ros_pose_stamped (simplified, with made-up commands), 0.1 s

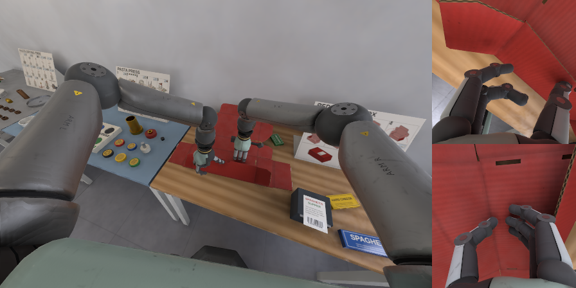R 616 -50 20, 3 -1 -100, -99 12 -3, 13, tips 0 -21 145, 23 17 145, 0 10 145, -23 15 145. L 491 124 40, -2 8 -100, 51 -86 -8, 61, tips 0 101 129, 23 6 137, 0 22 97, -23 0 140. Base. Camera 123 13 640, 66 9 -74, 14 -99 0
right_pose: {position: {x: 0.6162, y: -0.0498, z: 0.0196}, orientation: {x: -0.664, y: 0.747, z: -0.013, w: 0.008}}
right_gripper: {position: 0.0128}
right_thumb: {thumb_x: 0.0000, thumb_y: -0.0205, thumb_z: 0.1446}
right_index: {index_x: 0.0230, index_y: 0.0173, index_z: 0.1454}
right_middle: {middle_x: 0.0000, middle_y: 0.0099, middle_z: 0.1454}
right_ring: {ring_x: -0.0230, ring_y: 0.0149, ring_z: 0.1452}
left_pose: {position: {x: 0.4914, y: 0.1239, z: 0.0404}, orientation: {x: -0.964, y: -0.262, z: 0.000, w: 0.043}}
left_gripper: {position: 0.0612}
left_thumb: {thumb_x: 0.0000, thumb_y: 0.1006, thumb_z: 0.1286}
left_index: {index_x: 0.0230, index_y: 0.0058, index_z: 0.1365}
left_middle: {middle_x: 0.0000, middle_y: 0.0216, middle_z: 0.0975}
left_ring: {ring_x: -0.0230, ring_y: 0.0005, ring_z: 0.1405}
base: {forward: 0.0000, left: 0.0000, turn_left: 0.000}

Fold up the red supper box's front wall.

right_pose: {position: {x: 0.6132, y: -0.0503, z: -0.0015}, orientation: {x: -0.667, y: 0.745, z: -0.002, w: -0.002}}
right_gripper: {position: 0.0165}
right_thumb: {thumb_x: 0.0000, thumb_y: -0.0184, thumb_z: 0.1456}
right_index: {index_x: 0.0230, index_y: 0.0194, index_z: 0.1472}
right_middle: {middle_x: 0.0000, middle_y: 0.0170, middle_z: 0.1474}
right_ring: {ring_x: -0.0230, ring_y: 0.0219, ring_z: 0.1482}
left_pose: {position: {x: 0.4864, y: 0.1292, z: 0.0446}, orientation: {x: -0.961, y: -0.261, z: 0.021, w: 0.094}}
left_gripper: {position: 0.0446}
left_thumb: {thumb_x: 0.0000, thumb_y: 0.0845, thumb_z: 0.1408}
left_index: {index_x: 0.0230, index_y: 0.0058, index_z: 0.1371}
left_middle: {middle_x: 0.0000, middle_y: 0.0215, middle_z: 0.0974}
left_ring: {ring_x: -0.0230, ring_y: 0.0013, ring_z: 0.1398}
